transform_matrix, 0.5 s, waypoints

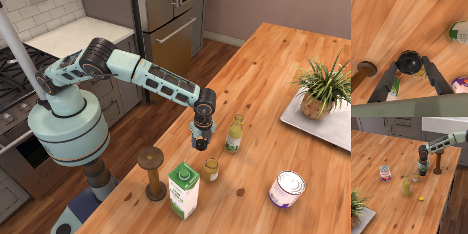R 247 -668 132, 0 0 -100, 86 -51 0, 54. Camera -242 -964 858, 53 47 -71, 65 -76 -2
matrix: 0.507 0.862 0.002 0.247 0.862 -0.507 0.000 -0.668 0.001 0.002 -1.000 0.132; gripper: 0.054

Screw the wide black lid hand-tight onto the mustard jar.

matrix: 0.330 0.944 0.001 0.236 0.944 -0.330 0.001 -0.704 0.001 0.001 -1.000 0.136; gripper: 0.045
